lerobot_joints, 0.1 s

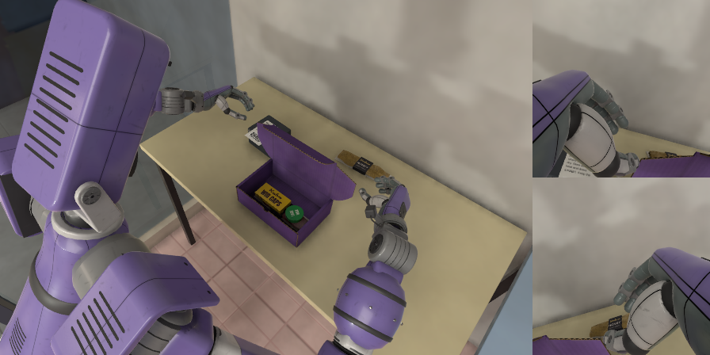R joints 57 47 -15 97 75 -43 42, 625 -219 242, 30 81 -50, 96 -24 17, 32, tips 15 23 124, 21 70 125, 4 70 126, -13 71 122. L joints 99 74 -86 108 21 -10 123, 597 228 236, 40 -76 -50, -92 -34 -22, 32, tips 15 -23 124, 21 -70 125, 4 -71 126, -12 -71 122. Torso joints 426. Base. Camera 102 -414 893, 42 47 -77, 73 -68 -2
{"right_j1.pos": 56.5, "right_j2.pos": 46.6, "right_j3.pos": -14.8, "right_j4.pos": 96.8, "right_j5.pos": 74.7, "right_j6.pos": -43.3, "right_j7.pos": 42.1, "right_grip.pos": 33, "right_thumb_x.pos": 15.1, "right_thumb_y.pos": 23.2, "right_thumb_z.pos": 124.2, "right_index_x.pos": 21.1, "right_index_y.pos": 70.4, "right_index_z.pos": 125.2, "right_middle_x.pos": 3.7, "right_middle_y.pos": 70.1, "right_middle_z.pos": 125.5, "right_ring_x.pos": -12.7, "right_ring_y.pos": 70.7, "right_ring_z.pos": 121.7, "left_j1.pos": 99.2, "left_j2.pos": 74.2, "left_j3.pos": -86.5, "left_j4.pos": 107.9, "left_j5.pos": 20.7, "left_j6.pos": -10.4, "left_j7.pos": 123.3, "left_grip.pos": 34, "left_thumb_x.pos": 15.1, "left_thumb_y.pos": -23.0, "left_thumb_z.pos": 124.2, "left_index_x.pos": 20.7, "left_index_y.pos": -70.2, "left_index_z.pos": 125.2, "left_middle_x.pos": 4.1, "left_middle_y.pos": -70.7, "left_middle_z.pos": 125.6, "left_ring_x.pos": -12.4, "left_ring_y.pos": -70.9, "left_ring_z.pos": 121.9, "t1.pos": 426.2, "forward.pos": 0.0, "left.pos": 0.0, "turn_left.pos": 0.0}

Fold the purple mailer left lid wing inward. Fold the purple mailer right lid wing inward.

{"right_j1.pos": 56.5, "right_j2.pos": 46.6, "right_j3.pos": -14.7, "right_j4.pos": 96.9, "right_j5.pos": 74.7, "right_j6.pos": -43.3, "right_j7.pos": 42.1, "right_grip.pos": 33, "right_thumb_x.pos": 14.3, "right_thumb_y.pos": 23.4, "right_thumb_z.pos": 124.2, "right_index_x.pos": 21.1, "right_index_y.pos": 70.6, "right_index_z.pos": 125.2, "right_middle_x.pos": 3.7, "right_middle_y.pos": 70.1, "right_middle_z.pos": 125.6, "right_ring_x.pos": -12.7, "right_ring_y.pos": 71.4, "right_ring_z.pos": 121.7, "left_j1.pos": 103.2, "left_j2.pos": 73.4, "left_j3.pos": -90.5, "left_j4.pos": 106.3, "left_j5.pos": 26.1, "left_j6.pos": -8.7, "left_j7.pos": 120.6, "left_grip.pos": 33, "left_thumb_x.pos": 15.2, "left_thumb_y.pos": -22.9, "left_thumb_z.pos": 124.2, "left_index_x.pos": 21.4, "left_index_y.pos": -70.1, "left_index_z.pos": 125.9, "left_middle_x.pos": 4.1, "left_middle_y.pos": -70.6, "left_middle_z.pos": 125.6, "left_ring_x.pos": -12.5, "left_ring_y.pos": -71.4, "left_ring_z.pos": 121.0, "t1.pos": 426.2, "forward.pos": 0.0, "left.pos": 0.1, "turn_left.pos": 0.0}
